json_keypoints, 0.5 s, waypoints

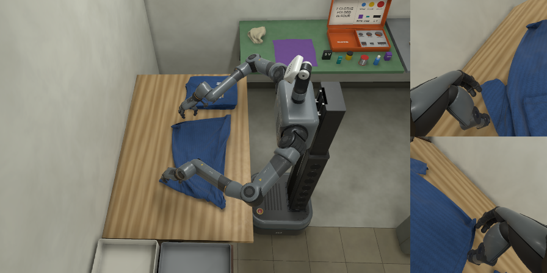R 621 -227 109, 1 0 -100, 98 20 1, 52, tips 17 12 124, 27 81 124, 6 81 125, -16 81 121. L 671 220 96, 0 -1 -100, -92 40 0, 53, tips 17 -12 123, 27 -81 125, 6 -81 125, -16 -81 121. Base. Camera 381 1107 1758, 7 -58 -81, -100 -5 -5
{"right": {"points": [619.9, -226.9, 228.8, 585.1, -234.0, 108.6, 656.0, -219.6, 109.0], "thumb": [17.2, 12.4, 123.5], "index": [26.7, 81.3, 124.5], "middle": [5.6, 81.3, 124.6], "ring": [-15.6, 80.8, 121.3]}, "left": {"points": [671.2, 220.3, 215.9, 637.8, 234.2, 95.9, 704.2, 205.1, 95.9], "thumb": [16.6, -12.1, 123.3], "index": [26.7, -81.4, 124.8], "middle": [5.6, -80.9, 124.5], "ring": [-15.6, -81.0, 121.3]}, "base": [0.0, 0.0, 0.000]}

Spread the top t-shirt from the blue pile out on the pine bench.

{"right": {"points": [620.1, -226.8, 228.5, 585.3, -234.0, 108.3, 656.1, -219.6, 108.7], "thumb": [17.1, 12.5, 123.5], "index": [26.8, 81.1, 124.4], "middle": [5.6, 82.0, 124.8], "ring": [-16.0, 81.5, 121.6]}, "left": {"points": [670.9, 219.6, 177.4, 637.4, 233.6, 57.4, 704.2, 204.3, 57.5], "thumb": [17.1, -12.1, 122.9], "index": [27.0, -81.5, 124.6], "middle": [5.6, -81.1, 124.0], "ring": [-15.7, -81.2, 121.4]}}
